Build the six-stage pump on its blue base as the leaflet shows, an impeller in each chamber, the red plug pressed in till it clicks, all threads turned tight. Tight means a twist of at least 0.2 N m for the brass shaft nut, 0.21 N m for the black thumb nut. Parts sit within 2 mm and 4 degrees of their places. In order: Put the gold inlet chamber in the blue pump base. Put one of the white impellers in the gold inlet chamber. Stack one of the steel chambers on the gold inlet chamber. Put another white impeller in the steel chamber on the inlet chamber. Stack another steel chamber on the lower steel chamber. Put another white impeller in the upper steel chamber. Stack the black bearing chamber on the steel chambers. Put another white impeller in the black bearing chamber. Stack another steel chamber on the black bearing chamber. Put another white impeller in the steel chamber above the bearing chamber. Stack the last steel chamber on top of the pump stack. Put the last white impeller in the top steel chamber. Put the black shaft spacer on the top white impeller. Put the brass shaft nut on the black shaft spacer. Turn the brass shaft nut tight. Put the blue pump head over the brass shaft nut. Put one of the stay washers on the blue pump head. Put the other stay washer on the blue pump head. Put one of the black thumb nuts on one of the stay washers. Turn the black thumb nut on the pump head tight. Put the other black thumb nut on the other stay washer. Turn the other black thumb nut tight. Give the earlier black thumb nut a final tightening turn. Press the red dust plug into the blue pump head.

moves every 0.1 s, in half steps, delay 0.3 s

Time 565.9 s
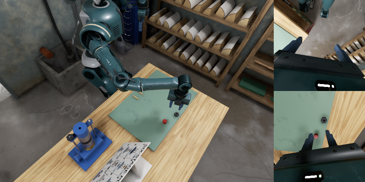C553 R562707380499600499597501477042e488663391 L514668525500600500517500599110e532625598

R502522500
R502510500
R500502500500500500500
hold
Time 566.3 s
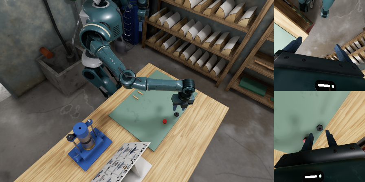C553 R568716382499600500600501508042e495665396 L514668525500600500517500599110e532625598

hold
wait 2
R500512498
R500528498500498500500
R502544500
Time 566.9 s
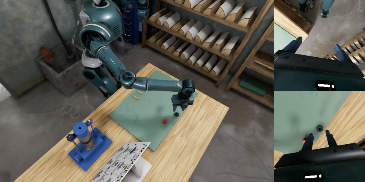C553 R568716382499600500600501508042e495665396 L514669525500600500517500599110e532625598

R502552500498498500500
R500544498
R500532500
R500518500
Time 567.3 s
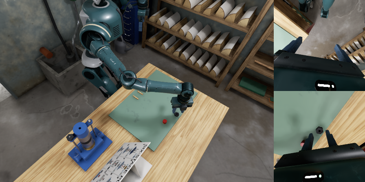C553 R568723382499600500600501509042e495667397 L514669525500600500517500599110e532625598

R500508500500500500460
R500502500500500500460
R500500500500500500463
hold
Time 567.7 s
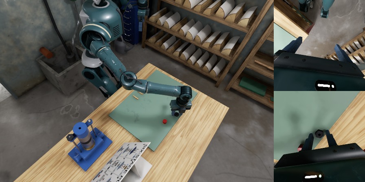C553 R568729381500600499600501509041e495670398 L514669525500600500517500599110e532625598

hold
hold
R500484500
R500464500
R500436500
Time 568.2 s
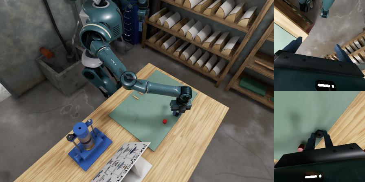C553 R568729381499600499600501509027e495670399 L514669525500600500517500599110e532625598

R492414498
R464406486502496500500
R436412474502494500500
R412426464502492500500
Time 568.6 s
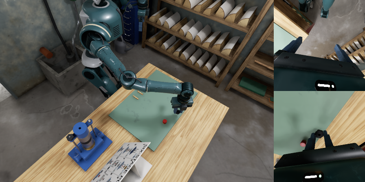C553 R568717381500600499600500509027e494665396 L514669525500600500517500599110e532625598

R398438459500492500500
R395444456500492502500
R395446458502490502500
R393444458502490500500
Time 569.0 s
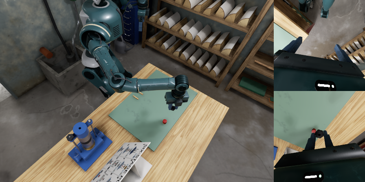C553 R553702376500600499599500514027e483661388 L514669525500600500517500599110e532625598

R395446458502490500500
R395444456502492502500
R395444456502492502500
R395444456500490500500
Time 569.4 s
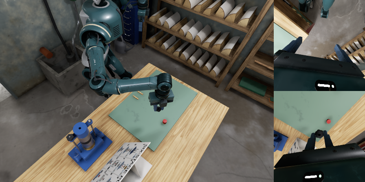C553 R531690367501600499598500520027e462656379 L514669525500600500517500599110e532625598

R395444458500490500500
R396444459500492502500
R396444459500492502500
R393446456500492500500
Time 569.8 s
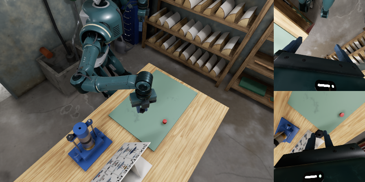C553 R509678357500600499596500527027e443649377 L514669525500600500517500599110e532625598

R393452458502492500500e429456523
R389464457502494502500e423434534
R388474459500494502500e425420545
R390486461e432426550
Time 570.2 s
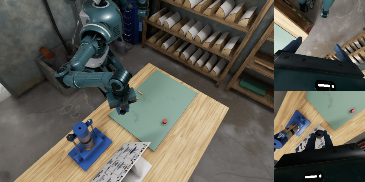C553 R486666348500600500594500533027e427643380 L514669525500600500517500599110e532625598

R397496465e445454543
R424502473
R454506484
R479504493
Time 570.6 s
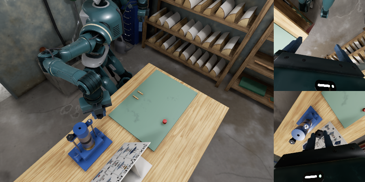C553 R462661340499600500593500536027e412628388 L514669525500600500517500599110e532625598

R492502498
R498500500
hold
hold
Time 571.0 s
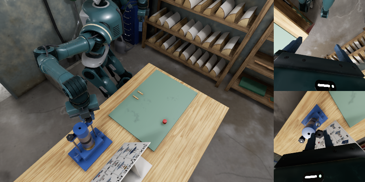C553 R453662337499600500593501536027e407626392 L514668525500600500517500599110e532625598

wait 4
R495508513
R490516525
R489520522
R494524511
R499524504
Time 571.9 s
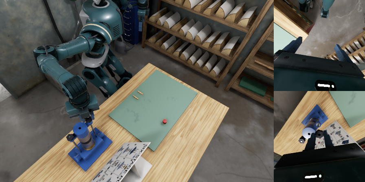C553 R453663338499600500593501536027e404626394 L514669525500600500517500599110e532625598

R500520500
R500514500
R500512500
R500508500
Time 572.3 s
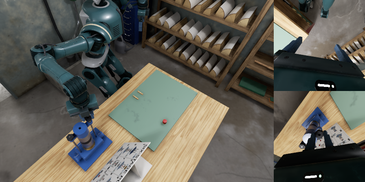C553 R452668341499600500593501536027e402627395 L514669525500600500517500599110e532625598

R500504500
R500502500
hold
hold
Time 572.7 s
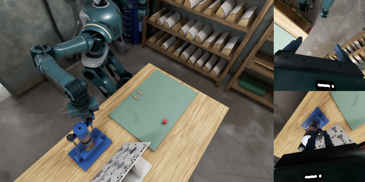C553 R452670341499600500593501536027e402627395 L514668525500600500517500599110e532625598

R500502500500522500500
R500502500500548500500
R500502500500580500500
R500502500500604500500
R500502500500616500500e501488504
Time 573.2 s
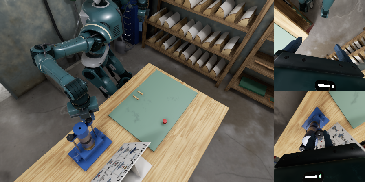C553 R452670341499600500597501526027e402627395 L514669525500600500517500599110e532625598

R500502500500616500500
R500502500500618500500
R500502500500618500500
R500502498500618500500
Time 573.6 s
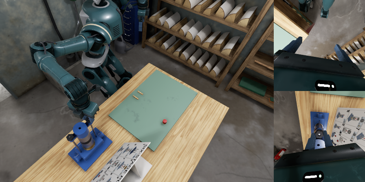C553 R452670341500600500588500453027e402624396 L514669525500600500517500599110e532625598

R500502498500618500500
R500502498498616500500e505480507
R500502498500618500500
R500502498500618500500
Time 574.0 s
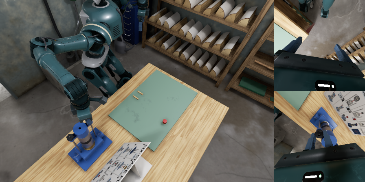C553 R451670341500600500511500401027e403618398 L514669526500600500517500599110e532625598

R500502498498616500500
R500502498500618500500
R500502498500618500500
R500502498500620500500
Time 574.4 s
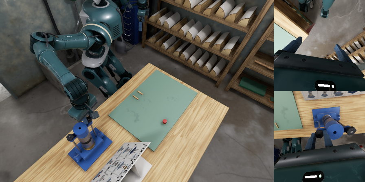C553 R451670341500600500431500427027e405612400 L514669526500600500517500599110e532625598

R500502498500618500500e517472508
R500502498500618500500
R500502498500618500500
R500502498500616500500
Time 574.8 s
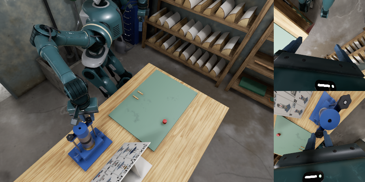C553 R452670341500600500400500495027e408607401 L514669526500600500517500599110e532625598

R500502498500616500500
R500502498500616500500
R500500498500618500500
R500500498500620500500
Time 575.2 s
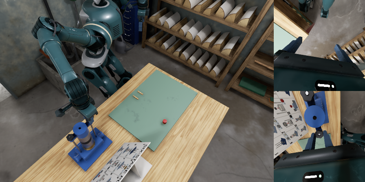C553 R452670341500600500431500572027e413600403 L514669526500600500517500599110e532625598

R500498498500616500500e541474511
R500498498500616500500
R500496498500612500500
R500496498500592500500
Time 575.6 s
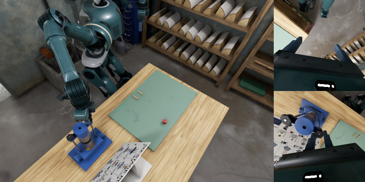C553 R452670341500600500522500598026e424592406 L514669525500600500517500599110e532625598

R500494498500566500500
R500494498500534500500
hold
hold
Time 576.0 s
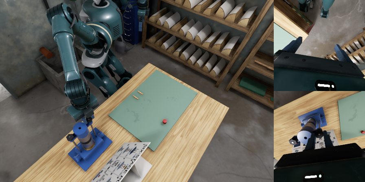C553 R452670341500600500578500563026e432588408 L514668525500600500517500599110e532625598

R500494500498476500510
R500494500498450500508
R500498502500420500500e457518492
R500502500502396500500
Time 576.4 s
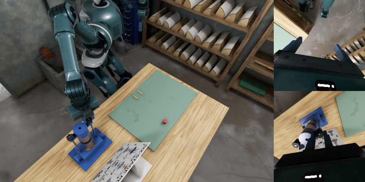C553 R452670341500600499577501563031e432588408 L514668525500600500517500599110e532625598

R500502500502386500500
R500500500500384502500
R500500500500382502500
R500500500500382500500
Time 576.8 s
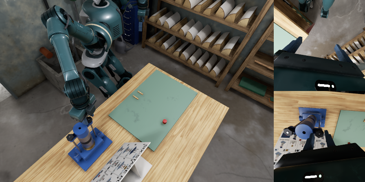C553 R452670341500600500529500596034e425591407 L514669525500600500517500599110e532625598

R500502500500382500500
R500500500500382500500
R500500500500382500500
R500500500500382500500e468538487
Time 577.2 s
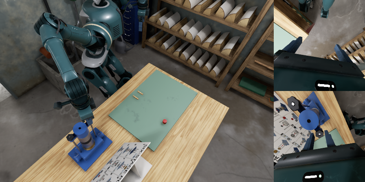C553 R451670341500600500437500578034e415599404 L514668525500600500517500599110e532625598

R500502500500384500500
R500500500500384500500
R500500500500382502500
R500500500500382500500
